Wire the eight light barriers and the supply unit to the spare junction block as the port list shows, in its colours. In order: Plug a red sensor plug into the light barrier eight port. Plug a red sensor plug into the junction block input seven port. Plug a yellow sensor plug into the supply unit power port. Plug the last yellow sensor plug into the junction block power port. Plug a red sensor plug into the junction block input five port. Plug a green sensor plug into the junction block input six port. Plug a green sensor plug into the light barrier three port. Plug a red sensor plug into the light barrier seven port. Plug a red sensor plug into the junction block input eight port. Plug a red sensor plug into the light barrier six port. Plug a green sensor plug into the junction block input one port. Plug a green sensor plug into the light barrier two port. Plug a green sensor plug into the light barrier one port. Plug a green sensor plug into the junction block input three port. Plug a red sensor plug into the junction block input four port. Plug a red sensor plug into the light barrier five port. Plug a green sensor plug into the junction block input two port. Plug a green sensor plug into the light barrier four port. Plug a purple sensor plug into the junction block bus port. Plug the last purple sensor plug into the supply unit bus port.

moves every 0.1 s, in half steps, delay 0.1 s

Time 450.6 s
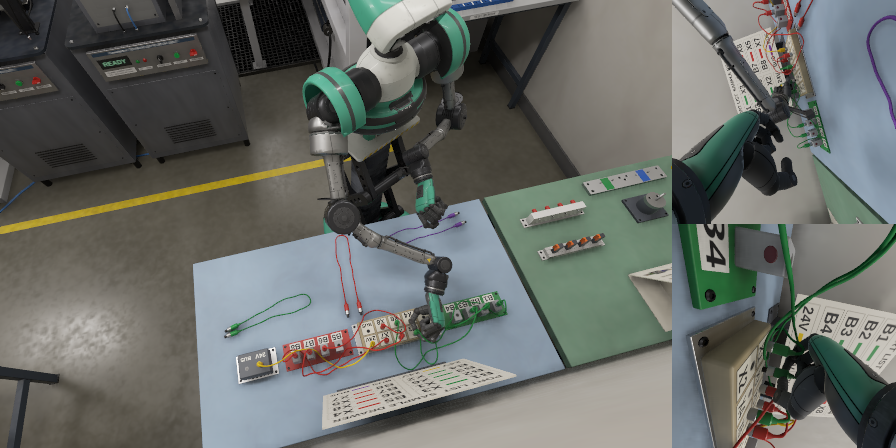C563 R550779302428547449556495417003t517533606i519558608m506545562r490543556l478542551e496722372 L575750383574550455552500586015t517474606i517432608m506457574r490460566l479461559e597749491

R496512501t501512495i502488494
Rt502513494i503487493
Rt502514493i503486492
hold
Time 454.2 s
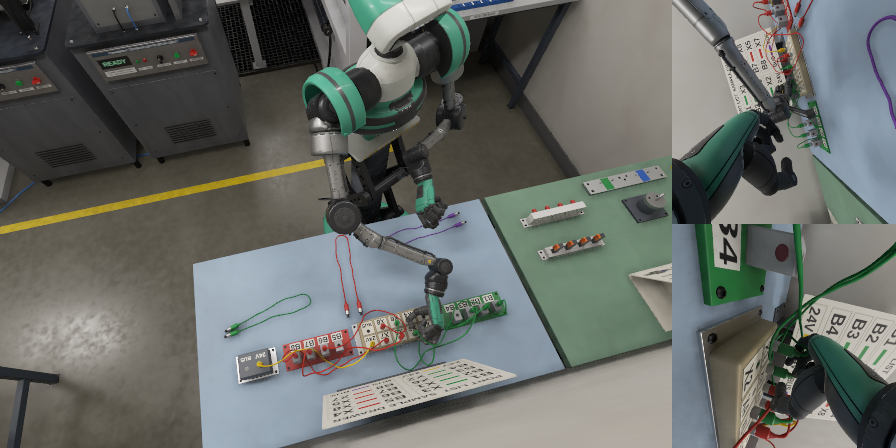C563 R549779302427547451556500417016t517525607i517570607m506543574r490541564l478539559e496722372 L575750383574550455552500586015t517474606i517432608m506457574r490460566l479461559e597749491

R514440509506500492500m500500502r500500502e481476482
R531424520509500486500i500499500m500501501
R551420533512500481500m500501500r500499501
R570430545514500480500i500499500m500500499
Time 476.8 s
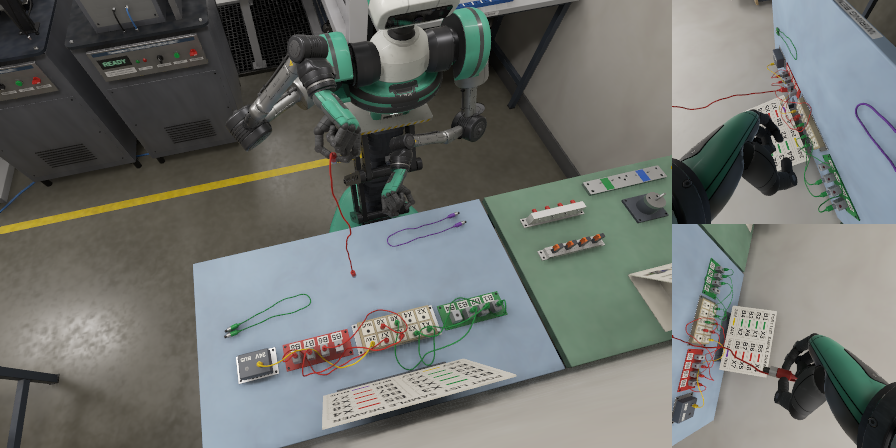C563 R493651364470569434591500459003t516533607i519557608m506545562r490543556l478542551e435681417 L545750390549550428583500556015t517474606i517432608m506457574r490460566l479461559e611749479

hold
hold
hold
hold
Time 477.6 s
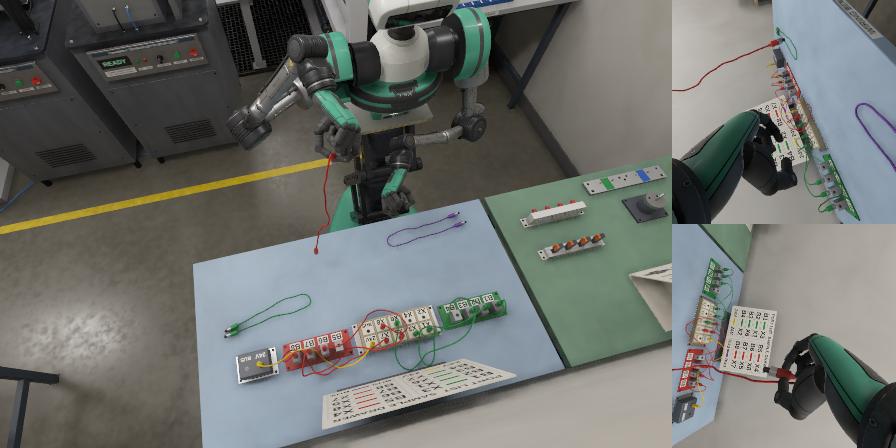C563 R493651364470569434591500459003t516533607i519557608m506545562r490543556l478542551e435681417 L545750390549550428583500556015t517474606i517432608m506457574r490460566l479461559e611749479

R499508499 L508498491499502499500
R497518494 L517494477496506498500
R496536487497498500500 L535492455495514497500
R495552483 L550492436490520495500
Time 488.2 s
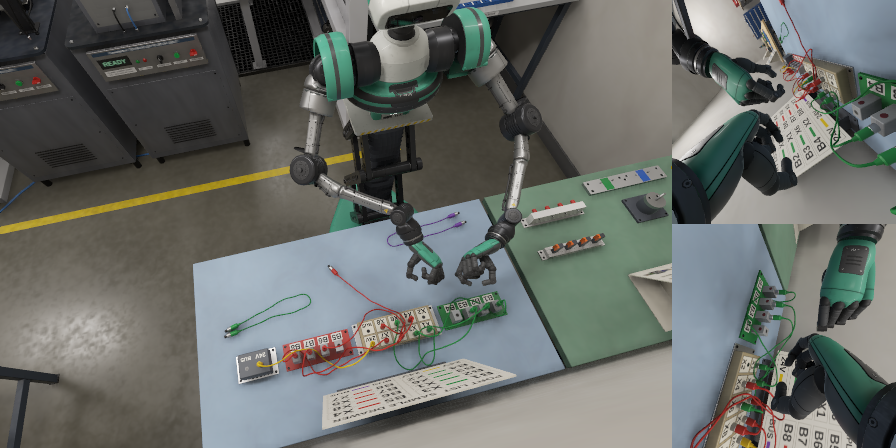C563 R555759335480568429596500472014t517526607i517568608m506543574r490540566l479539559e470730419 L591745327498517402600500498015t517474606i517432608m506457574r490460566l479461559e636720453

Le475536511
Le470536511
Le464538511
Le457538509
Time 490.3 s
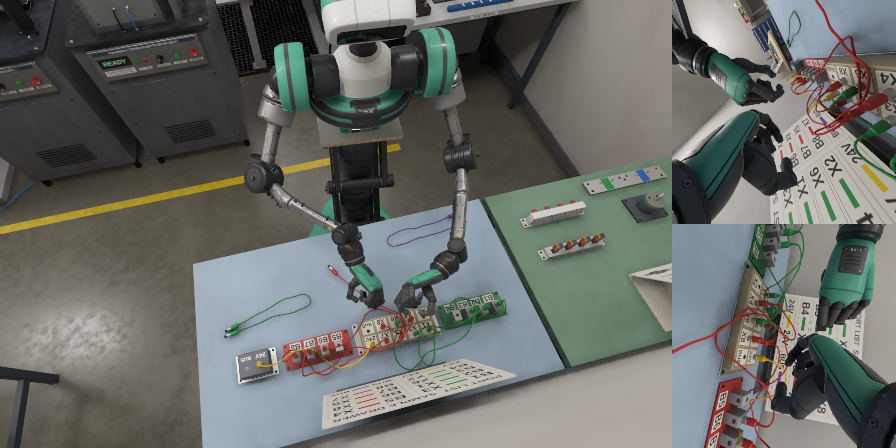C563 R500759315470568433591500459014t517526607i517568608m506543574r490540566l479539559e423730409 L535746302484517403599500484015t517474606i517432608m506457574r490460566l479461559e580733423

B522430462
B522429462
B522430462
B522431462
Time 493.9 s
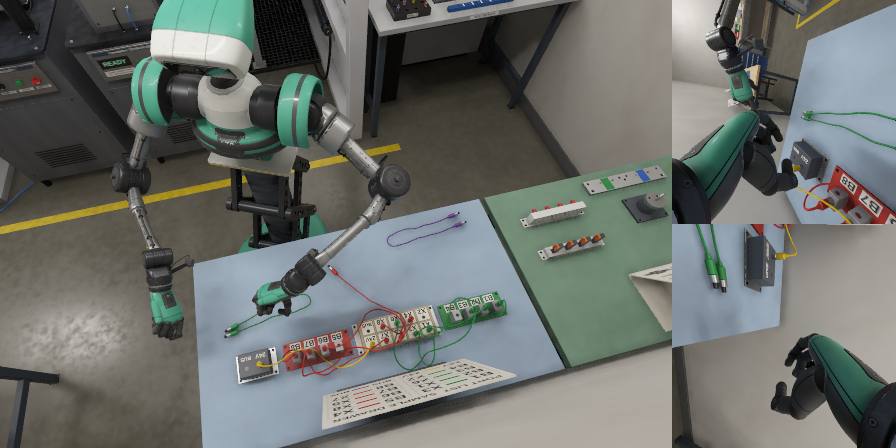C563 R369759299451568446574500433014t517526607i517568608m506543574r490540566l479539559e330730412 L452752315492590457599501484017t517476606i517431608m506457574r490460566l479461559e534706394

L601524568557460497500
L598530568555458502500
L595538568555454507500
L594546566553450511500
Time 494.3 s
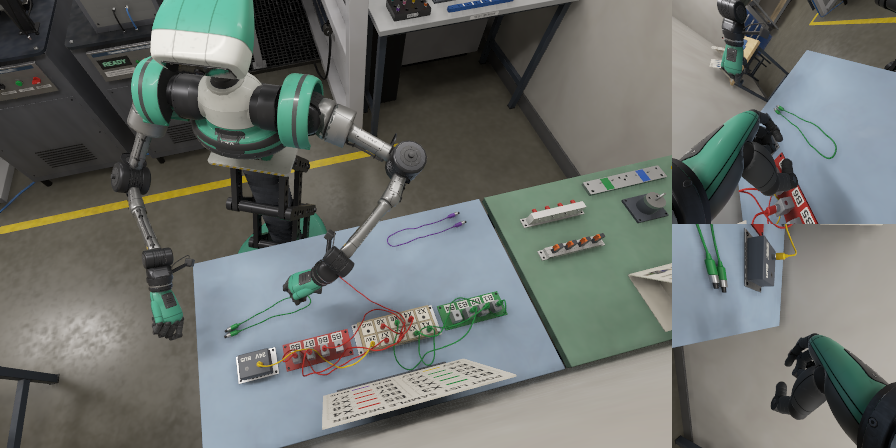C563 R369759300451568446574500433014t517526607i517568608m506543574r490540566l479539559e330730412 L473758331500600494599501513017t517476606i517431608m506457574r490460566l479461559e543692403

L586558563552446516500
L576568558550446520500
L560574549544448522500
L545572538536452522500
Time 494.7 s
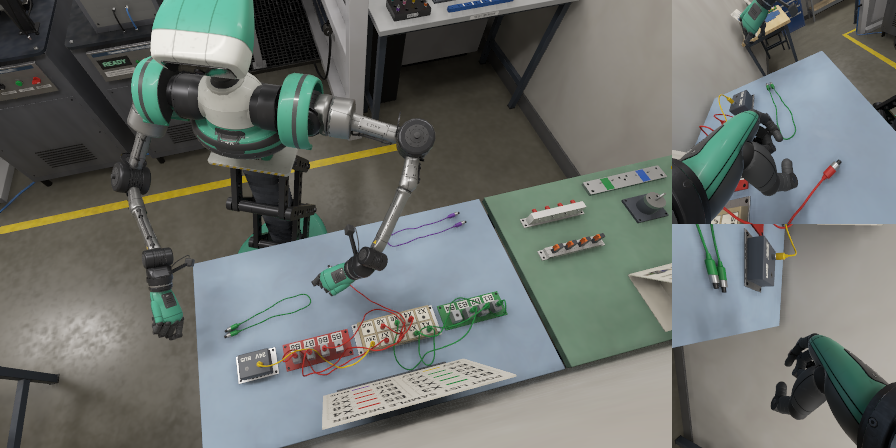C563 R369759300451568446574500433014t517526607i517568608m506543574r490540566l479539559e330730412 L489771344483595527587502550017t517476606i517431608m506457574r490460566l479461559e545683407

L525558525525464516500
L512538516516478509500
L504518507507490505500
hold
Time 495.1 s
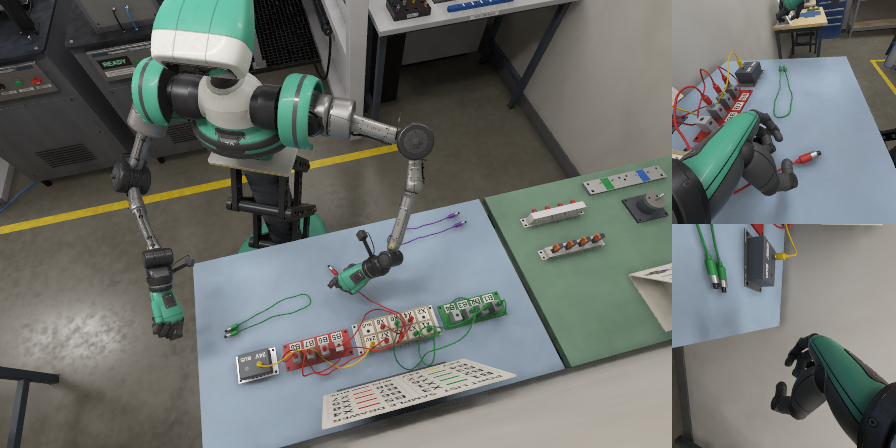C563 R370759300451568446574500433014t517526607i517568608m506543574r490540566l479539559e330730412 L493781349466587536573500569017t517476606i517431608m506457574r490460566l479461559e545687407

hold
hold
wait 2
L497498500
hold
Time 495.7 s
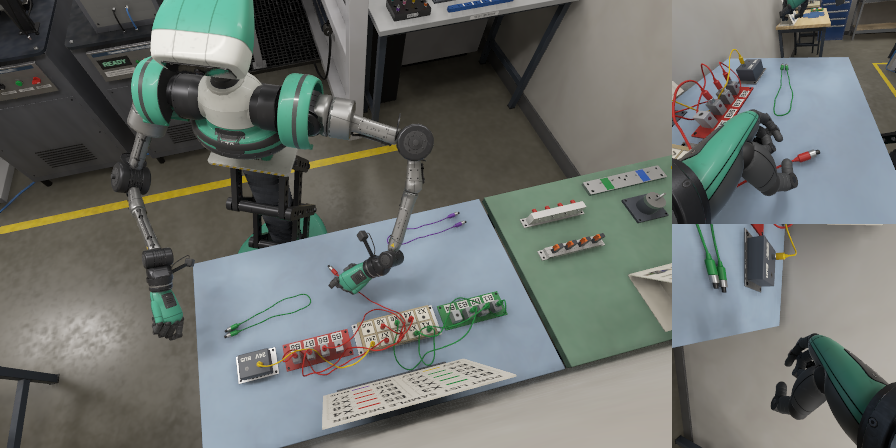C563 R370759300451568446574500433014t517526607i517568608m506543574r490540566l479539559e330730412 L493781349465587536573500569017t517476606i517431608m506457574r490460566l479461559e545687408

hold
L499500499
hold
L499502501
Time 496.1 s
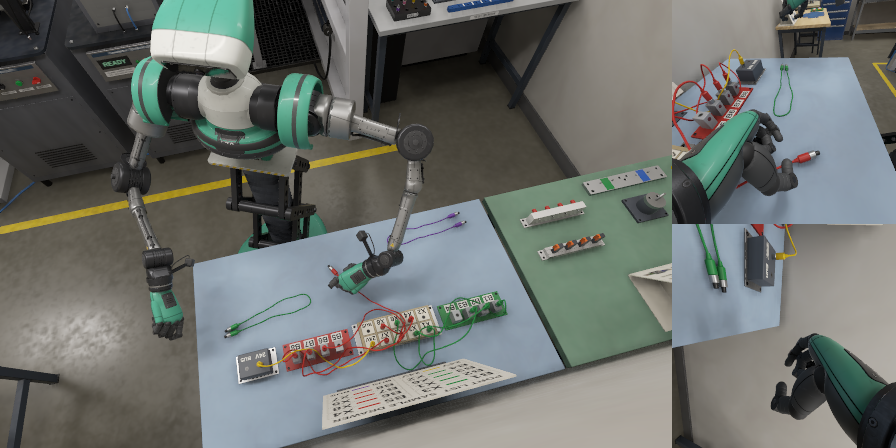C563 R369759300451568446574500433014t517526607i517568608m506543574r490540566l479539559e330730412 L493781349465587536573500569017t517476606i517431608m506457574r490460566l479461559e545687407

L494508508
L486520518
L481534527
L477542531
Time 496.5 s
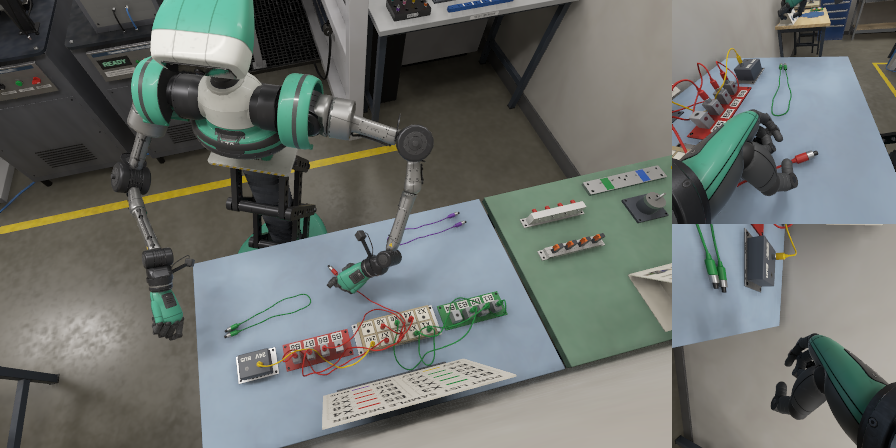C563 R369759300451568446574500433014t517526607i517568608m506543574r490540566l479539559e330730412 L491784351465587536573500569017t517476606i517431608m506457574r490460566l479461559e545689408

L482544524
L489540515
L497530505
L499520501
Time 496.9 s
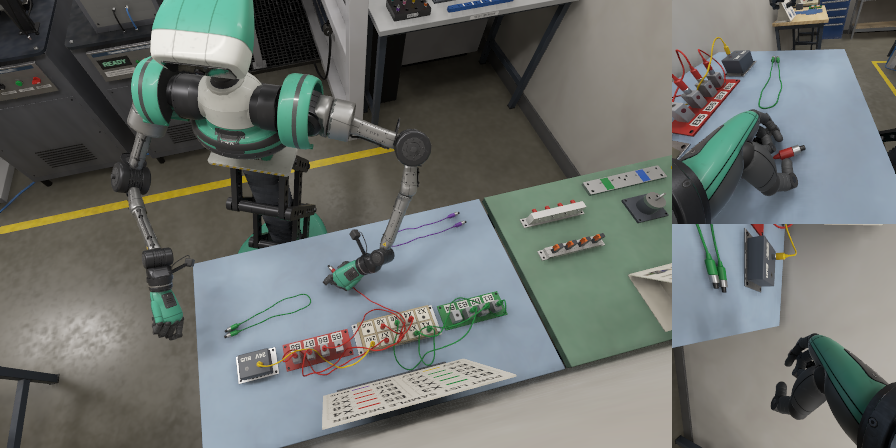C563 R369759300451568446574500433014t517526607i517568608m506543574r490540566l479539559e330730412 L488793356465586536573500569017t517476606i517431608m506457574r490460566l479461559e544694408

hold
hold
L501504501
Lt500498501i500502501
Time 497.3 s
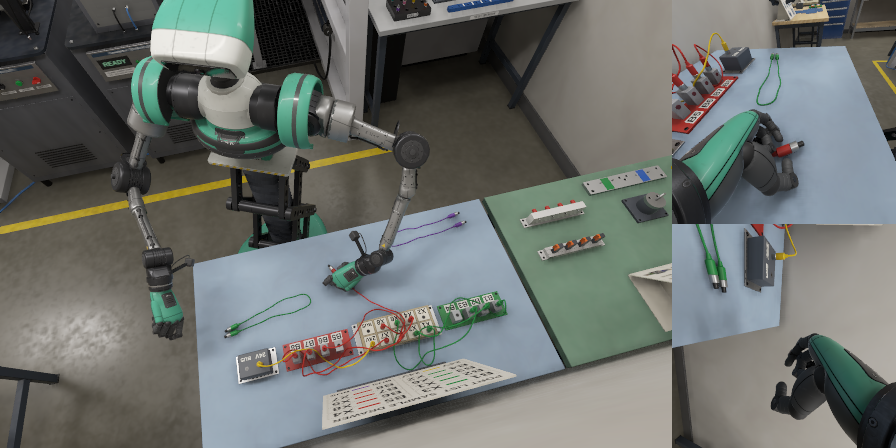C563 R369759300451568446574500433014t517526607i517568608m506543574r490540566l479539559e330730412 L488794356465587536573501569017t518476606i517432607m506457574r490460566l479461559e544695408

Lt500495500i500504500
Li500505500
Li500505500
Lt499498500i500504500
Lt499498501i500504501
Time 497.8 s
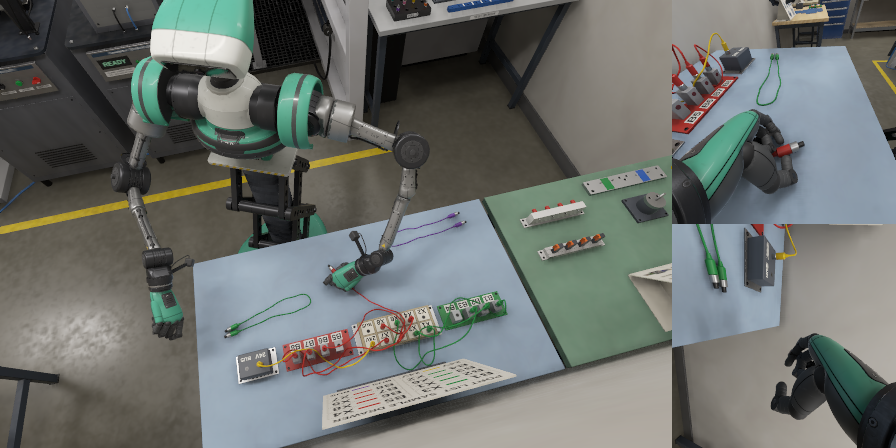C563 R369759300451568446574500433014t517526607i517568608m506543574r490540566l479539559e330730412 L488794356465587536573501569009t518471606i518437607m506457574r490460566l479461559e544695408

Lt499498501i500504501
Lt499497501i500504501
Lt500496500i501505500
Lt500496500i501505500
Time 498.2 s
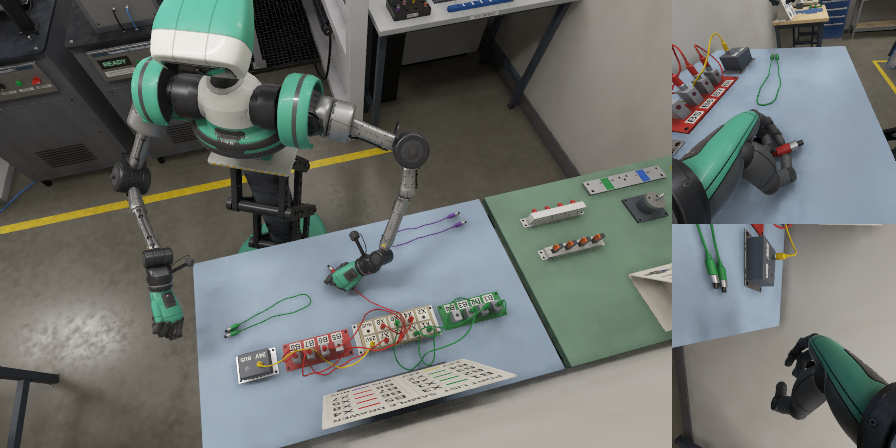C563 R369759300451568446574500433014t517526607i517568608m506543574r490540566l479539559e330730412 L488794356465587536573501569005t518469607i518441608m506457574r490460566l479461559e544695408

Lt500498499i501503499
Lt500492496i501508496m500500498r500500498l500500498
Lt500487494i502512493m500500497r500500497
Lt500486494i502513493m500500497l501500497
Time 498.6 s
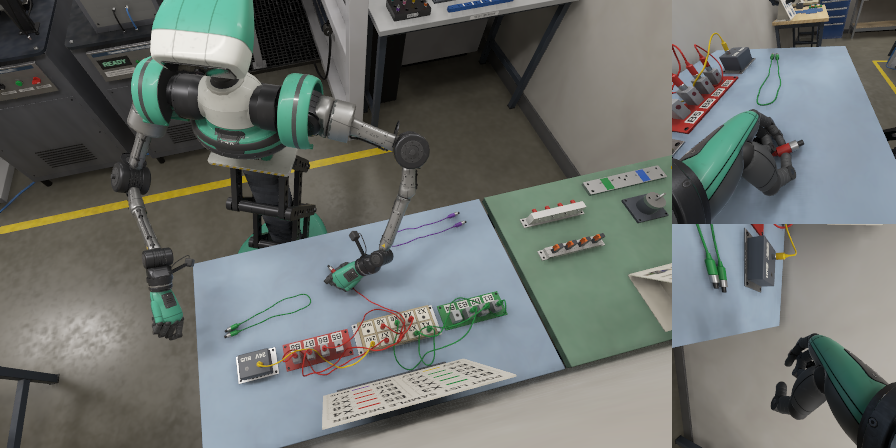C563 R369759300451568446574500433014t517526607i517568608m506543574r490540566l479539559e330730412 L488794356465587536573501569003t518467606i519443607m507456572r490460564l479461558e544695408

Lt501487494m500500497r500500497
Lm500500497r500500497l501499498
Lt501487494m500500497l500500498
Lm500500497r500500497l500500498
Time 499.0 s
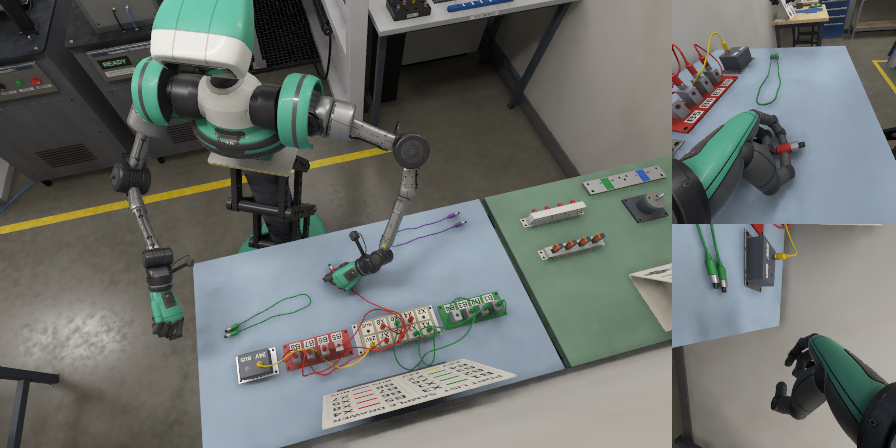C563 R369759300451568446574500433014t517526607i517568608m506543574r490540566l479539559e330730412 L488794356465587536573500569002t518466606i522443608m507456568r491460560l479460555e544695408

hold
Li499513492m500500497r500499497l500499498
hold
hold
Lm500499498r499499499l500499498
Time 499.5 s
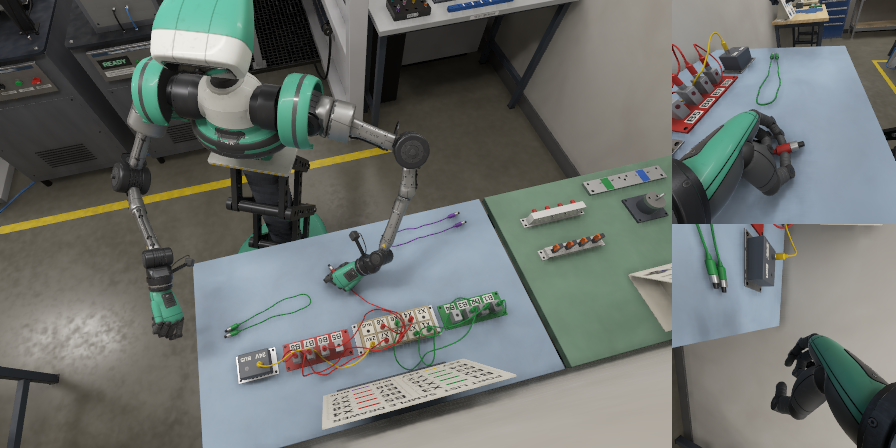C563 R369759300451568446574500433014t517526607i517568608m506543574r490540566l479539559e330730412 L488794356465587536573500569002t518466606i519443608m507456565r491459557l479460553e544695408

L503500500
L503494500
L501484499r500499499
L500472500t501491496i502510495
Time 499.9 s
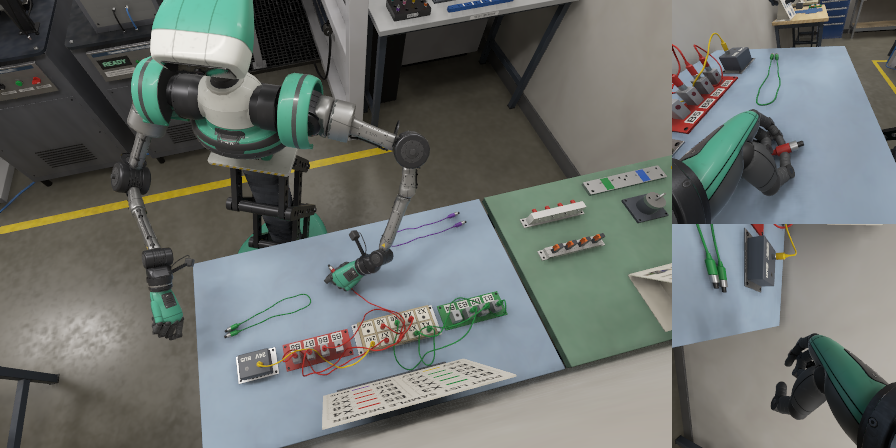C563 R370759299451568446574500433014t517526607i517568608m506543574r490540566l479539559e330730412 L488793356465587536573500569002t518466606i519443608m507455563r490458557l478459551e544694408

L500458500t500495498i501507497m500499499r500499499
L500450500r500499499
L500456500
L500468500t501494497
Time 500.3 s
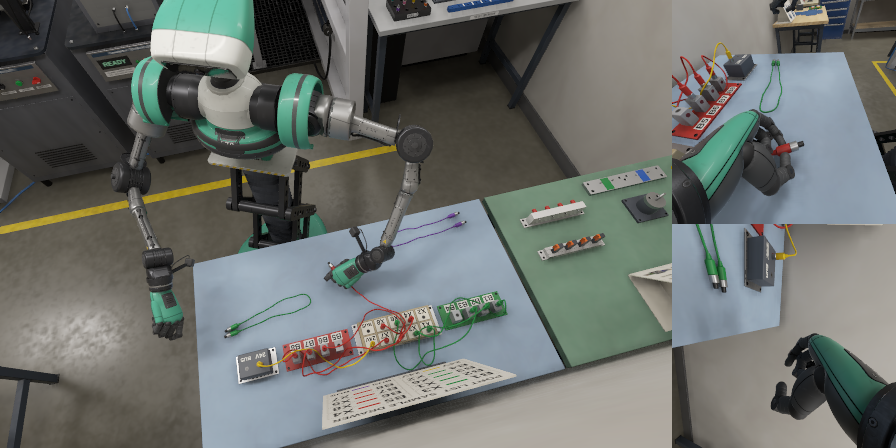C563 R369759300451568446574500433014t517526607i517568608m506543574r490540566l479539559e330730412 L488785356466587536572500569003t517466606i518442609m507454562r490457556l478459551e545685408

L500484500
L500494500
hold
hold
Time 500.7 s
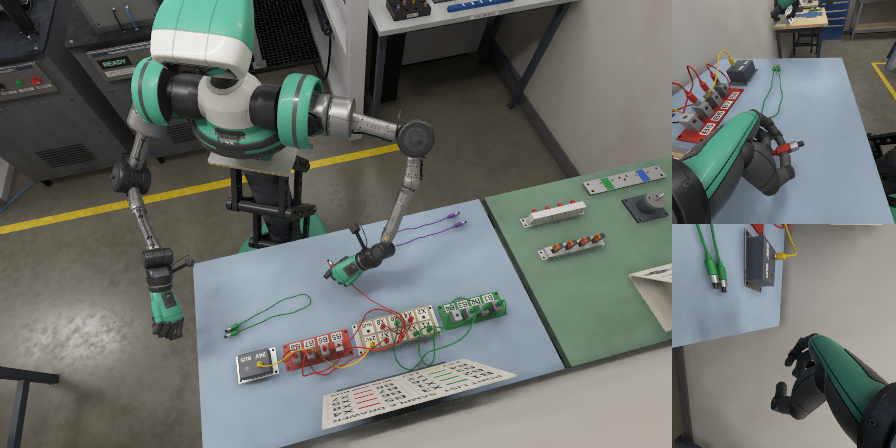C563 R370759300451568446574500433014t517526607i517568608m506543574r490540566l479539559e330730412 L488782356465587536573500569003t518466606i518442609m507454562r490457556l478459551e545683408

R510492499499496501500 L500490497496506496500
R523484498496490504500 L499476493489512491500
R545472500490480507500 L500458482478520485500
R567466499484470509500 L499446472470528479500
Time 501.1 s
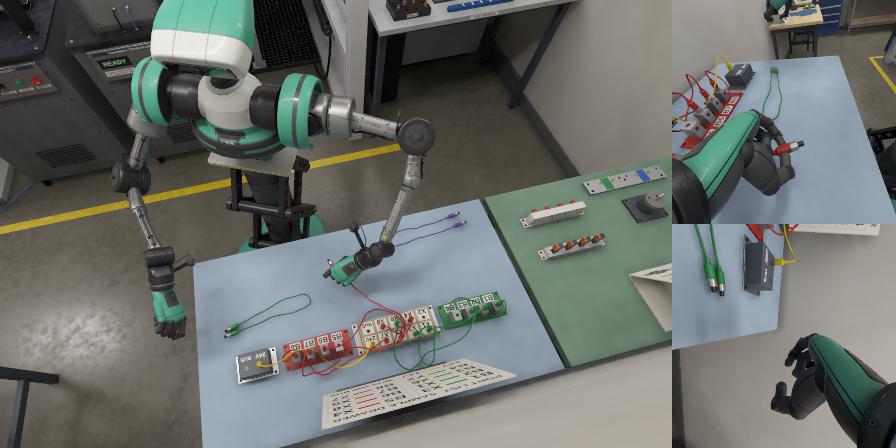C563 R374756299453565440579500439014t517526607i517568608m506543574r490540566l479539559e330729411 L488778354474591531578501563003t518466606i518442609m506454562r490457556l478459551e545678408

R589462498481462512500 L500438457462534475500
R604464496478458512500 L499438445456538475500
R614470495477456510500 L500444431452540476500
R619476495475456509500 L501454424449542479500
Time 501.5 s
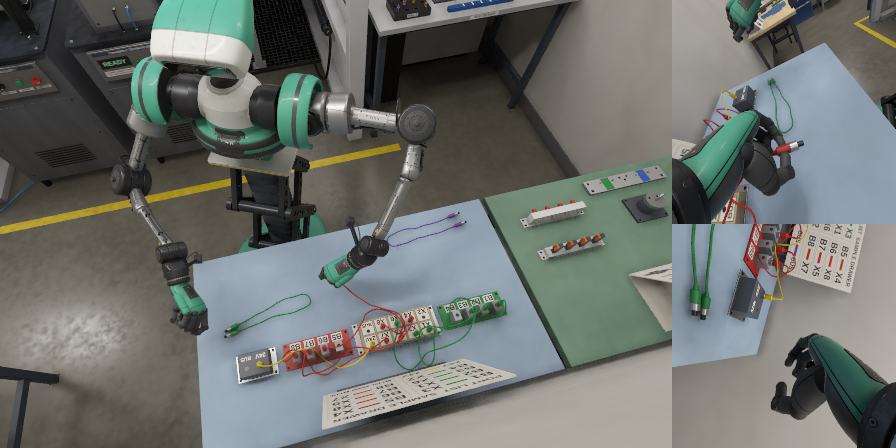C563 R396748298469551420593500464014t517526607i517568608m506543574r490540566l479539559e333728407 L489766342496600506592501540003t518466606i518442609m507454562r490457556l478459551e545671408

R619480495474454507500 L502466418447542483500t500493497i502509495
R621482494473454506500 L500476416447540489500t500491496i502511494
R621486494473454503500 L501484414447540491500t500490495i502512493
R618488494473456500500 L502492412445540496500t501489494i503513492
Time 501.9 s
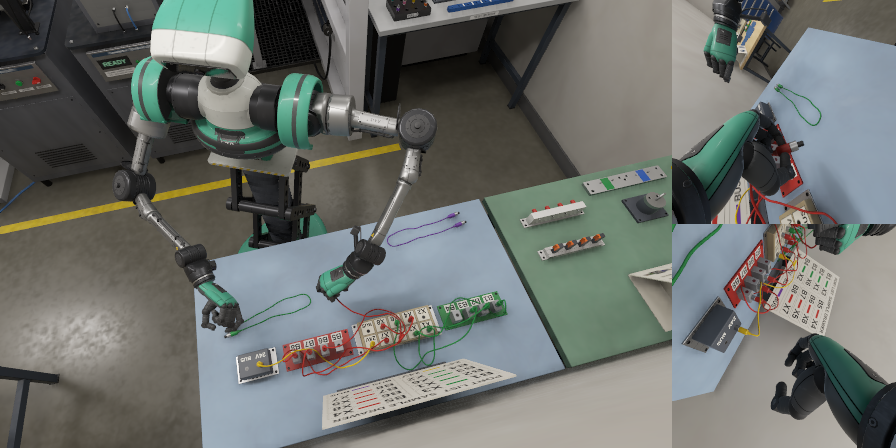C563 R422744296496533406600500495014t517526607i517568608m506543574r490540566l479539559e339725400 L489760323502595468599501511003t517466606i518442609m507454562r490457556l478459551e545679407

R605490495476460497500 L503504414443540500500t501493497i502509495l500499500
R590492495480464499500 L505514415445542504500i502508495
R564494496486474499500 L506526417444542507500t501492497i502510495
R538496498490484498500 L507534421446540511500t500493497i501508495
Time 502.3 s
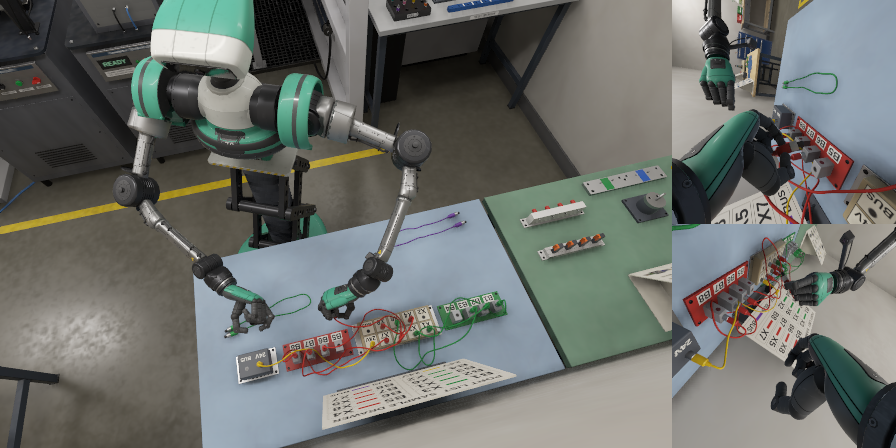C563 R442742295519519404598501520014t517526607i517568608m506543574r490540566l479539559e346717391 L490761304486575436598502481003t518466606i519442609m507454562r490457555l478458551e541699404

R518498500496492498500 L506542435450536513500
L504544448457532512500t500494497
L503536465468524510500t501493497i502509495
L501524480481516506500t501491496i502510494
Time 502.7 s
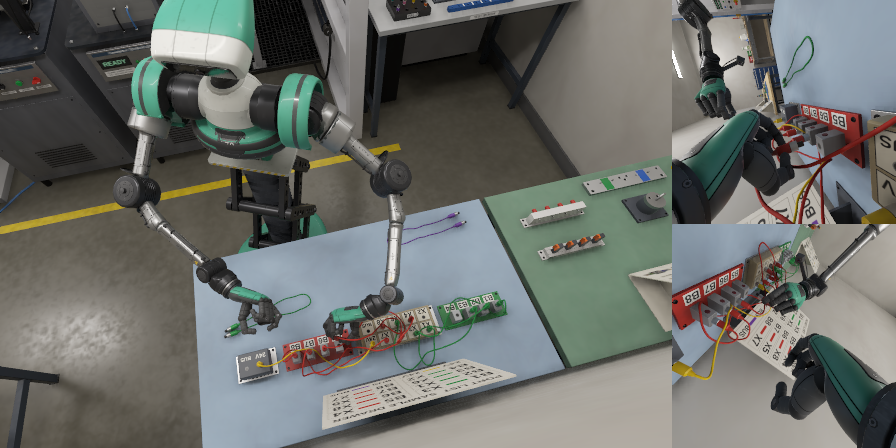C563 R444741295523517404597500523014t517526607i517568608m506543574r490540566l479539559e348716390 L490769292463551422591501458003t517466606i518442608m507454562r490457555l478458551e528719397

L500512492491506502500t501492496i502509495
L500504497497502500500t501494497i502507496
hold
hold
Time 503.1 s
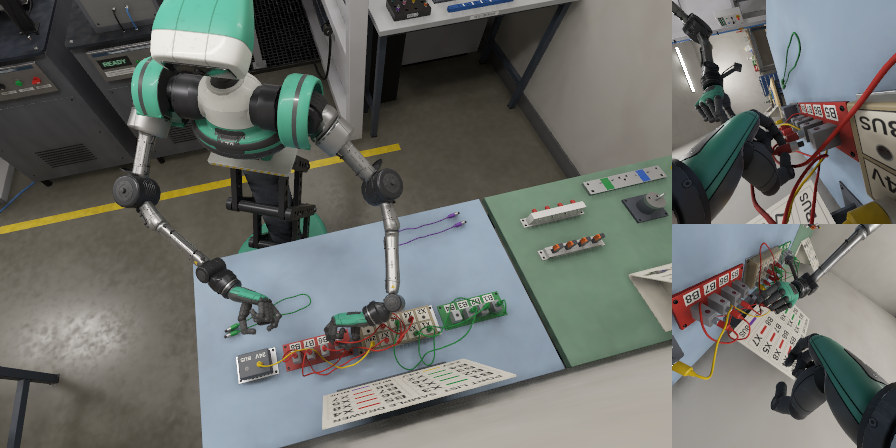C563 R444741295523517404597500523014t517526607i517568608m506543574r490540566l479539559e348716390 L490770291460547421589501455003t518466606i519442608m507454562r490457555l478458551e526720394

L504506499501498501500
L504512496503500506500
L504512496504500507500
R500500500 L501510499503500506500
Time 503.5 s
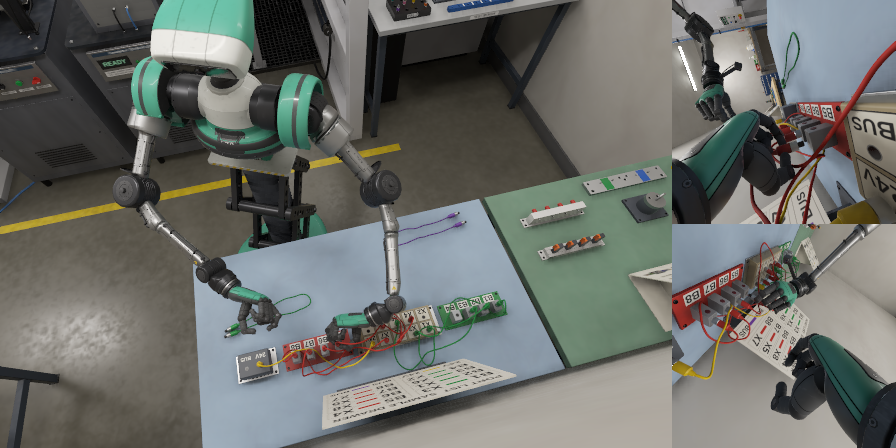C563 R444741295523517404597500523014t517526607i517568608m506543574r490540566l479539559e348716390 L491772290459547422589504455003t518466606i520442609m507454562r490457555l478458551e523721393

L501508499
L500508500501500501500
L500508500
L500506503
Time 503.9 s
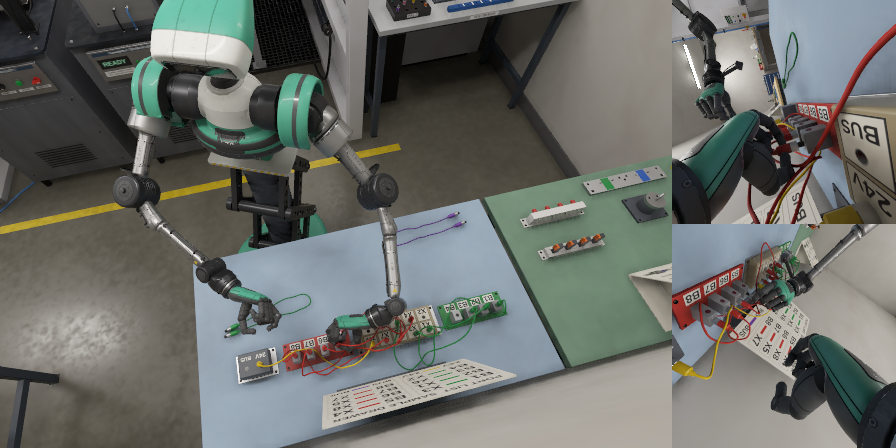C563 R444741295523517404597500523014t517526607i517568608m506543574r490540566l479539559e348716390 L491774290458547422589506455003t518466606i520442608m507454562r490457555l478458551e522722391

L503508506t501493497i501508496
L505508506t501492496i501510495
L504510504t501491496i501511494
L504512504t501489495i501512493
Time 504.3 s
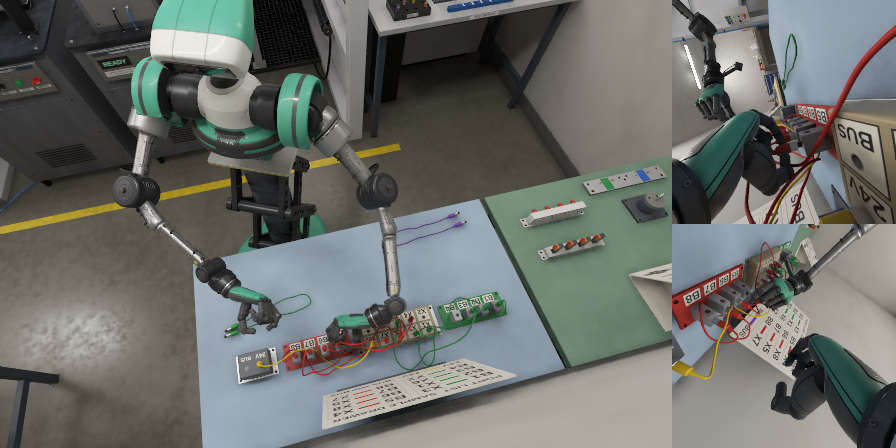C563 R444741295523517404597500523014t517526607i517568608m506543574r490540566l479539559e348716390 L491774291458547422589506455003t517466606i519442608m507454562r490457555l478458551e522722392

L503512503t502488494i502513492
Lt502487494i502514492
hold
hold
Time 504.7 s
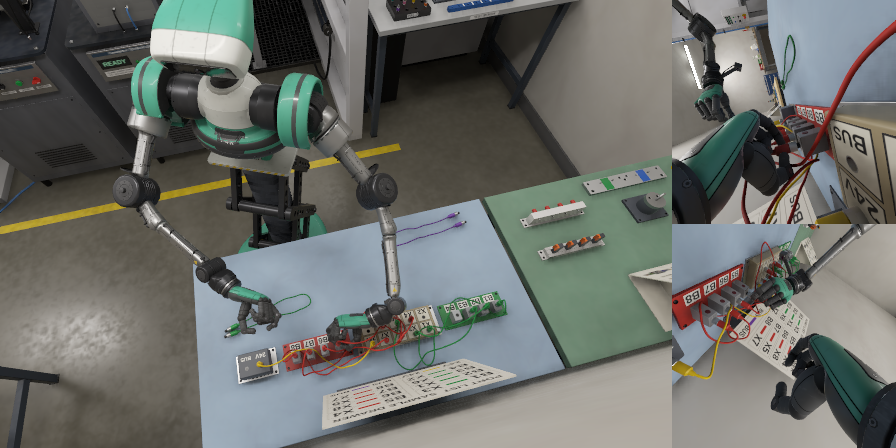C563 R444741295523517404597500523014t517526607i517568608m506543574r490540566l479539559e348716390 L491775291458547422589506455002t516465605i520442608m507454562r490457555l478458551e522722392

L503504500501500501500t503482490i502519487m500501501r500500501
L504500499503500503500t504480488i502521485
L506498497503500503500i503522485
L504500499501500504500t504479487r499500500
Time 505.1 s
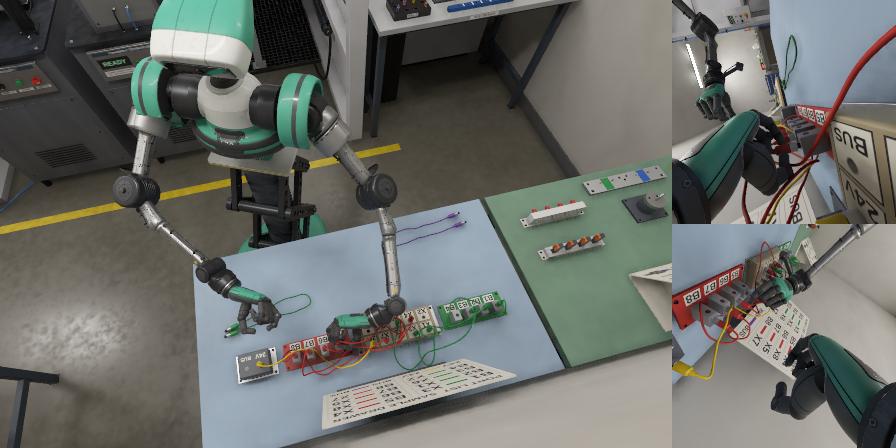C563 R444741295523517404597500523014t517526607i517568608m506543574r490540566l479539559e348716390 L492775291457547423589508455001t517465606i519442608m507455563r490457556l478458551e522722391

L501506501t503483491i504518489m500499499r499499499
L501512504t502487494i503514492
L501518504t503485492i504516490
L503524503t503483490i504518488
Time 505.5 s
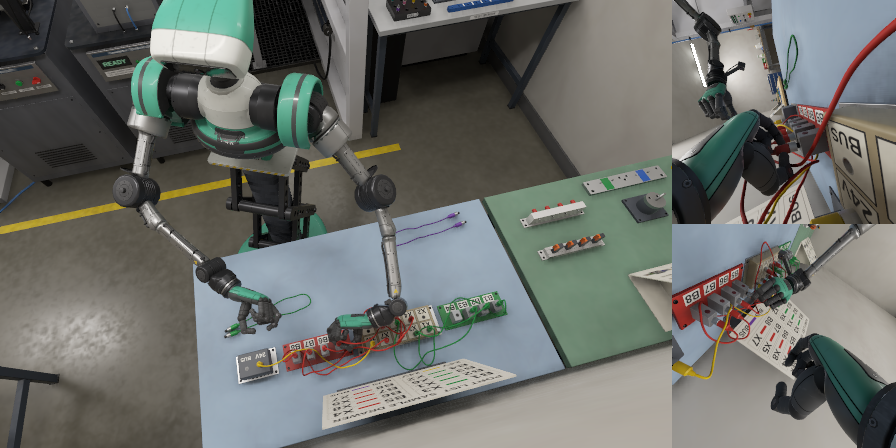C563 R444741295523517404597500523014t517526607i517568608m506543574r490540566l479539559e348716390 L492775291456546423589509455002t516465606i518442608m507454562r489456556l478458551e521723391

L503530500t504481489i504520487
L503534503t505479488i505522485
hold
L503522503t506480488
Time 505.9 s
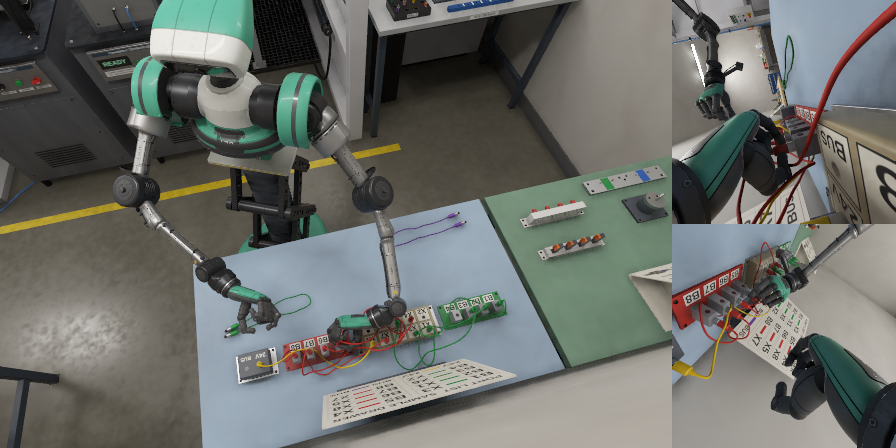C563 R444741296523517404597500523014t517526607i517568608m506543574r490540566l479539559e348716390 L492777291456545422589509456001t514464605i518442608m507454562r489456556l478458551e519723390

L501512501
L500502500
L501496499501500499500
L501494499
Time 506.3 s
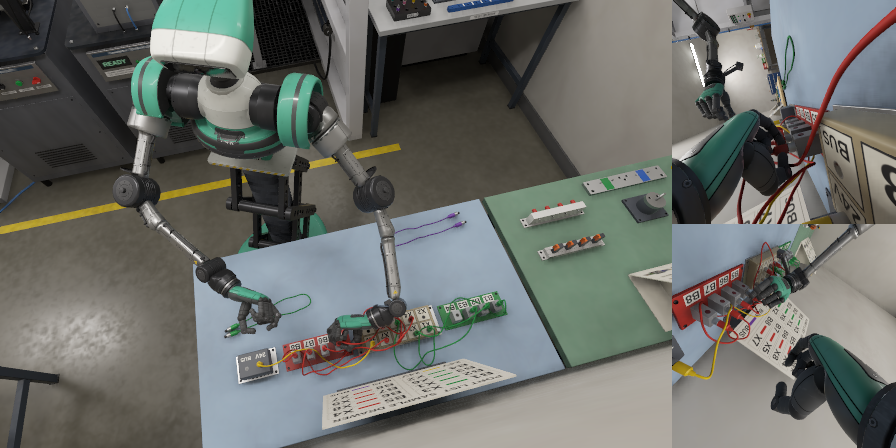C563 R444741295523517404597500523014t517526607i517568608m506543574r490540566l479539559e348716390 L492777291457547423589509456002t515465605i518442608m507454562r489456556l478458551e520723390

L501494499
hold
hold
R490500509503500500500 L500496500497500497500
